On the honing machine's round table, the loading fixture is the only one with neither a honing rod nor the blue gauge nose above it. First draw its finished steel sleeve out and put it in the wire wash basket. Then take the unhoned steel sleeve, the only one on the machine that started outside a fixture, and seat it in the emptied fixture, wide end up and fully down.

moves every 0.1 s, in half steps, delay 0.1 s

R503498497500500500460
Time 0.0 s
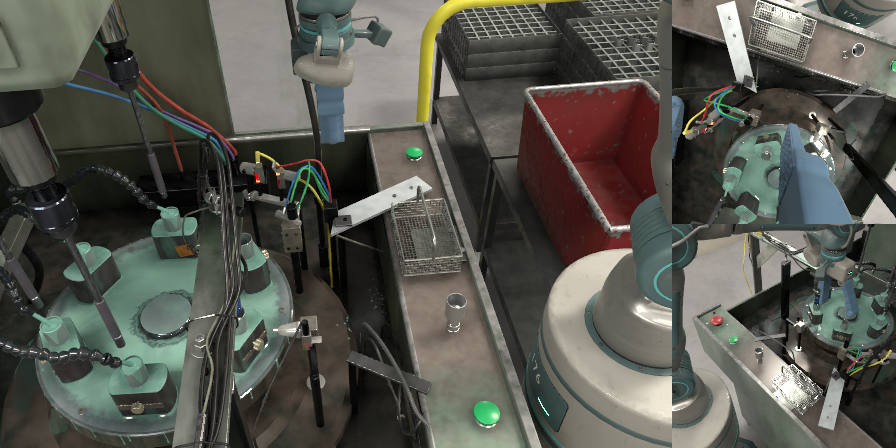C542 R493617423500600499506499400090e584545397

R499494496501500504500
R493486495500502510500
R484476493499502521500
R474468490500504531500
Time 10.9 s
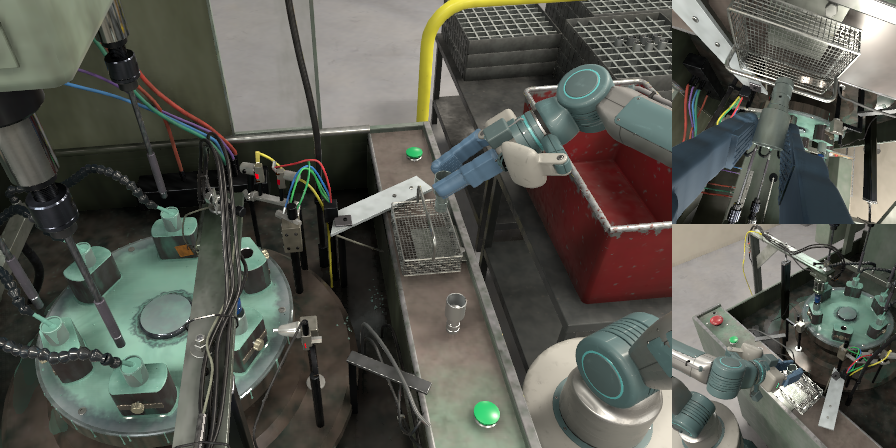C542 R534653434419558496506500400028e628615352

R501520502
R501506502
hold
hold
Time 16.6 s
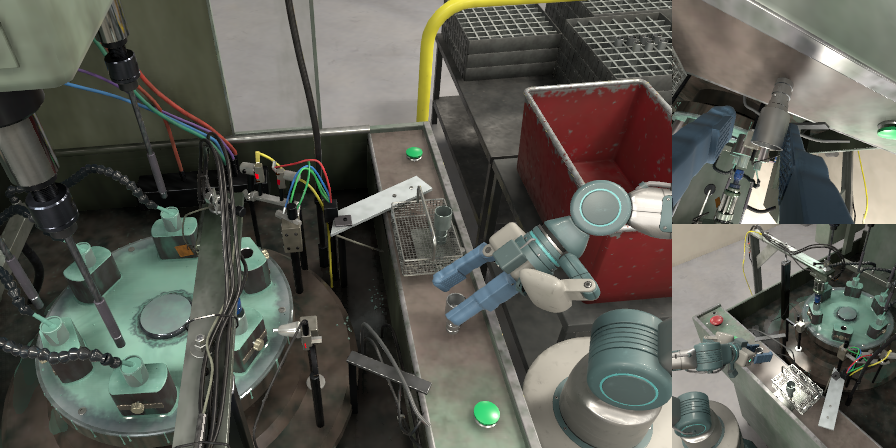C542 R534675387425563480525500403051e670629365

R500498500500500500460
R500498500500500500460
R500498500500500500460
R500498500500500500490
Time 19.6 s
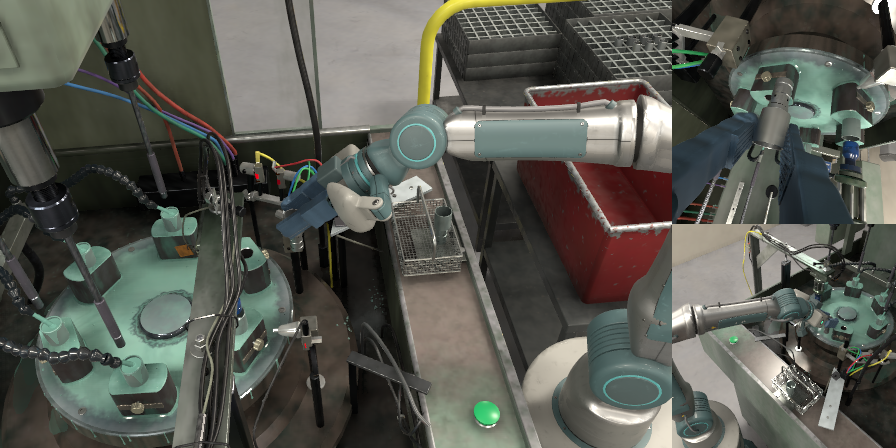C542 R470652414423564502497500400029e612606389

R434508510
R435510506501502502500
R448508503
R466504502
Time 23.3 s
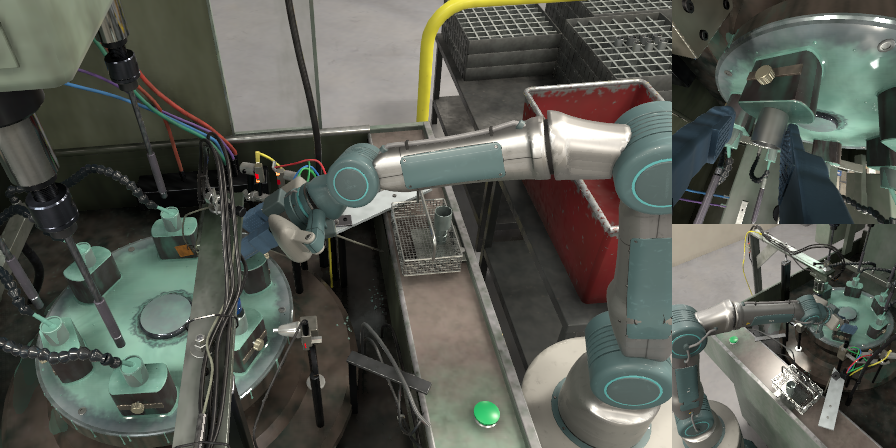C542 R452667417422563505493500400051e592608393

R562450494
R575440493
R577436494
R575440493
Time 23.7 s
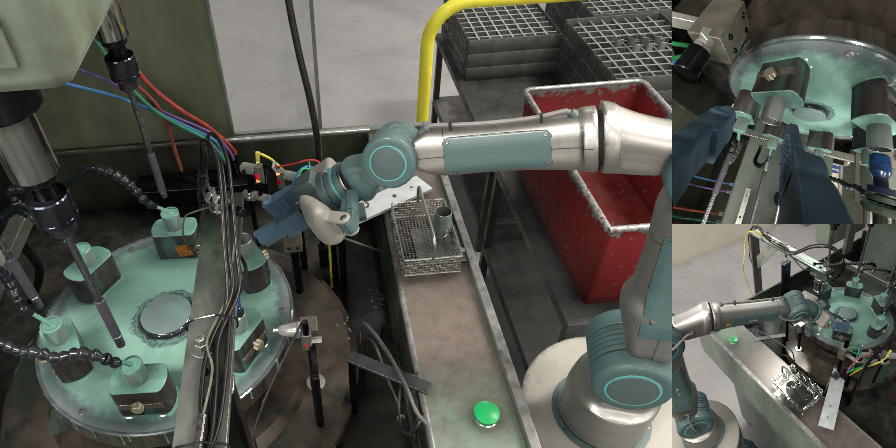C542 R465656416422562505493500400051e605606390

R567446494
R550460495
R532474498
R514488499
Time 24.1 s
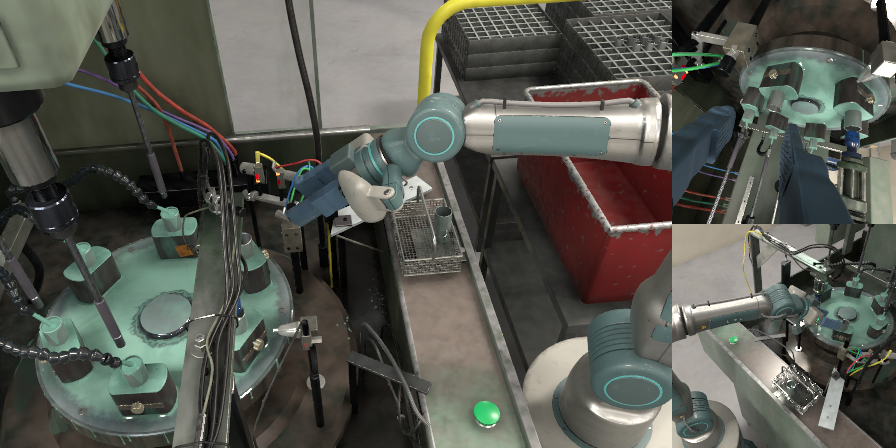C542 R477646414422562505493500400051e619606387

hold
R503496500
hold
hold
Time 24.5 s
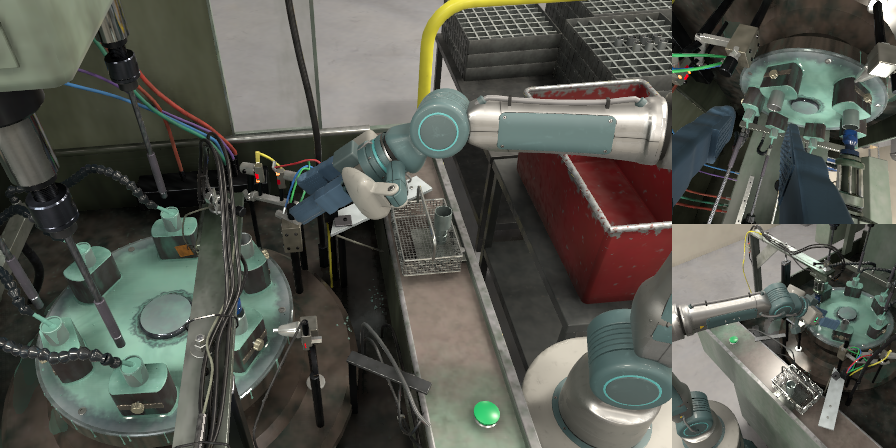C542 R478645415422563505493500400051e620607386

hold
hold
hold
hold
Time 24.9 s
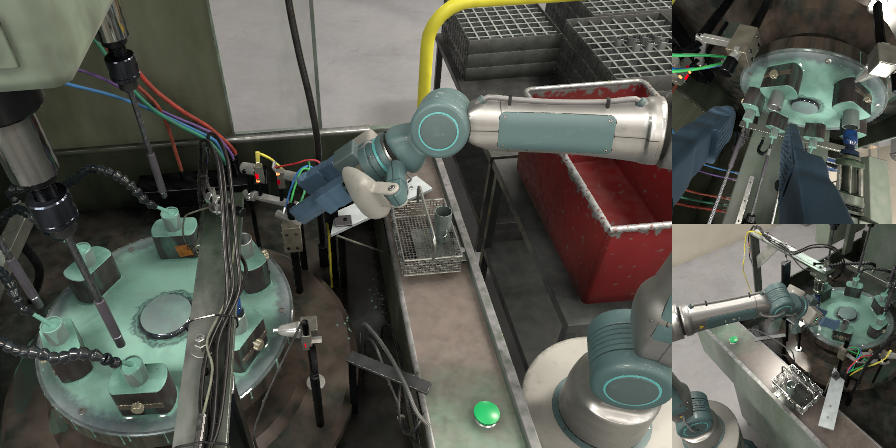C542 R478645415422563505493500400051e620607386

hold
hold
hold
hold
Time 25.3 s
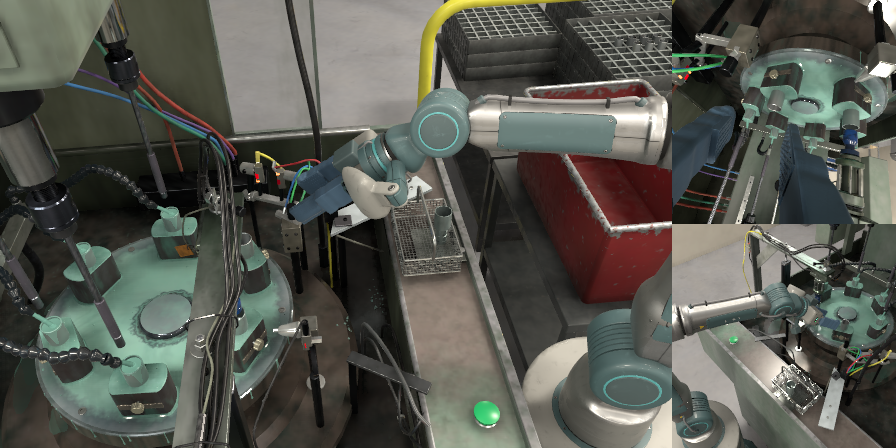C542 R478645415422563505493500400051e620607386

done
